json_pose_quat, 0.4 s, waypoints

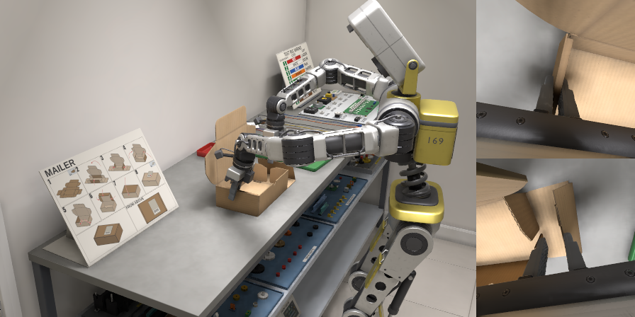R 478 -106 935, 2 10 -99, -20 -97 -10, 26. L 545 177 907, 26 -5 -96, -20 -98 0, 9. Base. Camera 70 1688 1699, 27 -88 -38, -96 -29 0
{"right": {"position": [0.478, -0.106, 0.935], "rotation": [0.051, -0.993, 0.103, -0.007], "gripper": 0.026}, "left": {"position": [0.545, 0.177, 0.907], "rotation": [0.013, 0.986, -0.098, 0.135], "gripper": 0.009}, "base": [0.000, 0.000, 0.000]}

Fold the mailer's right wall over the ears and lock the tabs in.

{"right": {"position": [0.482, -0.107, 0.931], "rotation": [0.055, -0.993, 0.102, -0.006], "gripper": 0.029}, "left": {"position": [0.548, 0.175, 0.905], "rotation": [0.011, 0.986, -0.098, 0.134], "gripper": 0.000}, "base": [0.000, 0.000, -0.001]}
